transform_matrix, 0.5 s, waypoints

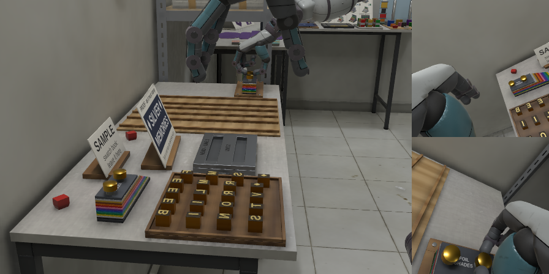R 634 -529 65, 1 2 -100, 96 -27 1, 8, tips 23 36 133, 26 76 135, 9 54 82. L 580 468 292, 0 0 -100, -98 -20 0, 119, tips 22 14 152, 30 -130 154, 6 -130 154. Base. Camera 545 1114 415, 14 -93 -34, -99 -15 0
right matrix: 0.273 0.962 0.013 0.634 0.962 -0.274 0.019 -0.529 0.022 0.008 -1.000 0.065; gripper: 0.008; thumb: 0.023 0.036 0.133; index: 0.026 0.076 0.135; middle: 0.009 0.054 0.082
left matrix: 0.198 -0.980 -0.003 0.580 -0.980 -0.198 -0.003 0.468 0.002 0.003 -1.000 0.292; gripper: 0.119; thumb: 0.022 0.014 0.152; index: 0.030 -0.130 0.154; middle: 0.006 -0.130 0.154
base: 0.000 0.000 0.000

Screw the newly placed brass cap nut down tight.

right matrix: 0.684 0.729 0.013 0.633 0.729 -0.684 0.008 -0.528 0.014 0.004 -1.000 0.065; gripper: 0.006; thumb: 0.023 0.037 0.133; index: 0.026 0.075 0.134; middle: 0.009 0.054 0.081
left matrix: 0.199 -0.980 -0.001 0.580 -0.980 -0.199 -0.004 0.468 0.003 0.002 -1.000 0.291
